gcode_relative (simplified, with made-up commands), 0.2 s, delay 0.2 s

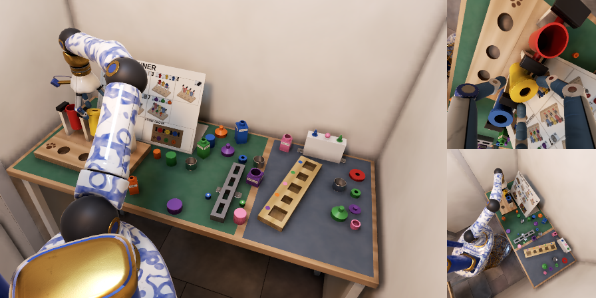R 632 -38 170, 3 -3 -100, 74 -67 4, 59, tips 0 -38 147, 32 18 146, -33 19 147. Base. Camera -407 -76 838, 69 -31 -66, -37 -93 5

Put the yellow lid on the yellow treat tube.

G91 G1 X0.0 Y-0.2 Z10.4 A0.9 B0.6 C0.3 S58.8
